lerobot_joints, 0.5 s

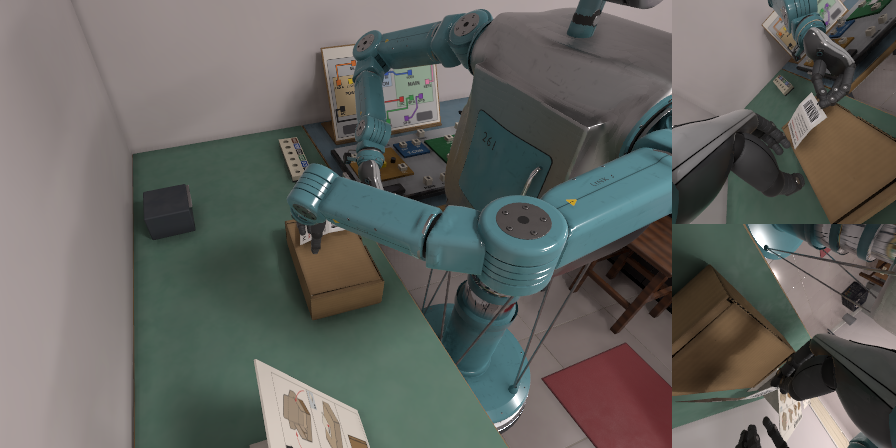R joints 52 66 -86 131 26 -18 -82, 402 -121 142, 88 42 -23, -47 69 -55, 0, tips 13 53 120, 21 44 123, 3 49 125. L joints 86 9 -90 65 108 -56 -46, 508 -62 171, 0 0 -100, 8 100 0, 42, tips 15 -19 124, 21 -76 125, 4 -75 125. Torso joints 330. Base. Camera 682 481 728, -29 -68 -67, -93 37 1
{"right_j1.pos": 51.7, "right_j2.pos": 66.1, "right_j3.pos": -86.1, "right_j4.pos": 131.0, "right_j5.pos": 26.3, "right_j6.pos": -18.2, "right_j7.pos": -82.2, "right_grip.pos": 0, "right_thumb_x.pos": 13.1, "right_thumb_y.pos": 53.2, "right_thumb_z.pos": 119.8, "right_index_x.pos": 21.0, "right_index_y.pos": 44.2, "right_index_z.pos": 122.6, "right_middle_x.pos": 2.6, "right_middle_y.pos": 48.9, "right_middle_z.pos": 125.5, "left_j1.pos": 86.2, "left_j2.pos": 8.8, "left_j3.pos": -90.0, "left_j4.pos": 65.5, "left_j5.pos": 107.6, "left_j6.pos": -56.2, "left_j7.pos": -46.4, "left_grip.pos": 44, "left_thumb_x.pos": 15.2, "left_thumb_y.pos": -18.6, "left_thumb_z.pos": 124.0, "left_index_x.pos": 21.2, "left_index_y.pos": -75.6, "left_index_z.pos": 125.5, "left_middle_x.pos": 4.2, "left_middle_y.pos": -75.1, "left_middle_z.pos": 125.2, "t1.pos": 330.3, "forward.pos": 0.0, "left.pos": 0.0, "turn_left.pos": 0.0}

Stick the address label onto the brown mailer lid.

{"right_j1.pos": 66.8, "right_j2.pos": 64.7, "right_j3.pos": -110.4, "right_j4.pos": 114.9, "right_j5.pos": 30.2, "right_j6.pos": 23.0, "right_j7.pos": -82.9, "right_grip.pos": 0, "right_thumb_x.pos": 12.9, "right_thumb_y.pos": 45.3, "right_thumb_z.pos": 121.1, "right_index_x.pos": 23.0, "right_index_y.pos": 49.6, "right_index_z.pos": 124.7, "right_middle_x.pos": 3.4, "right_middle_y.pos": 47.0, "right_middle_z.pos": 125.2, "left_j1.pos": 86.2, "left_j2.pos": 8.8, "left_j3.pos": -90.1, "left_j4.pos": 65.4, "left_j5.pos": 107.6, "left_j6.pos": -56.2, "left_j7.pos": -46.4, "left_grip.pos": 44, "left_thumb_x.pos": 15.3, "left_thumb_y.pos": -18.8, "left_thumb_z.pos": 124.0, "left_index_x.pos": 20.5, "left_index_y.pos": -75.8, "left_index_z.pos": 125.4, "left_middle_x.pos": 4.2, "left_middle_y.pos": -74.8, "left_middle_z.pos": 125.2, "t1.pos": 330.2, "forward.pos": 0.0, "left.pos": -0.1, "turn_left.pos": 0.0}
